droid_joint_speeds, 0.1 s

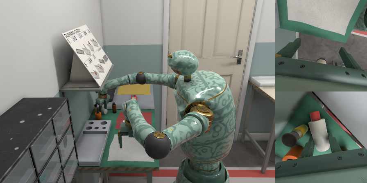R joints 103 33 -98 49 117 -93 78, 698 -358 22, 8 -8 -99, -57 -82 2, 38. L joints 116 54 -92 128 134 -110 20, 434 208 125, 0 -1 -100, -100 -1 0, 110. Torso joints 176. Base. Camera 362 1092 788, 4 -92 -39, -100 -4 -3

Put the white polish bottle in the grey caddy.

[0.21, 0.24, -0.02, 0.60, 0.08, -0.22, 0.34, 0.70, 0.00, 0.00, 0.00, 0.00, 0.00, 0.00, 0.00, 0.00, 0.000, 0.000, 0.000, 0.00]
